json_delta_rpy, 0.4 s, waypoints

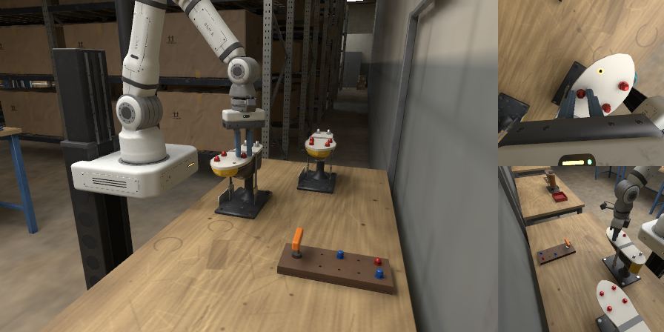R 426 -40 198, 0 0 -100, -81 -59 0, 22. Camera 717 -894 442, -29 91 -30, 95 31 0

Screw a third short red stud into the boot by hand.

{"arm": {"position": {"x": 0.1, "y": 0.0, "z": -0.2}, "rotation": {"roll": 0.0, "pitch": 0.0, "yaw": 17.8}, "grip": 0.00}}
